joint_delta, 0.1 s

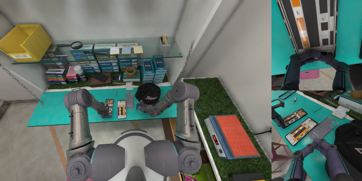R joints 114 12 22 125 158 -42 -125, 327 -33 849, 51 57 -65, 74 -67 -1, 0, tips 0 -4 95, 8 -1 96, -8 -1 96. L joints 110 12 5 106 107 10 -44, 293 208 752, 0 2 -100, -29 -96 -2, 0, tips 0 7 84, 8 1 82, -8 -9 85. Torso joints 304. Camera 48 -4 1528, 52 -3 -86, -6 -100 0

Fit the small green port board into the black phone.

Rt500501499i500499499m500498499 L497499500498499498501504t500503500i500497500m500496500
